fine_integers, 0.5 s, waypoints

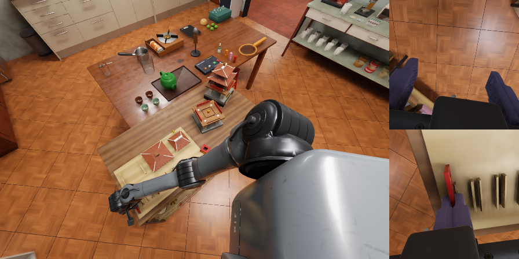R 504 -67 835, 0 0 -100, -65 -76 0, 5. L 321 480 1028, 0 0 -100, 0 -100 0, 94. Base. Head -80 60. Camera 172 -65 1772, 9 -49 -87, -98 -18 0
50420,-6663,83496,-29460,10861,47,452,32058,47999,102792,-31415,0,-1,9400,0,0,0,-13897,10494

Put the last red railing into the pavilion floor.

50364,-6790,85386,-29475,10875,65,0,32046,47992,102790,-31415,-1,1,9400,11,8,1,-13877,10497
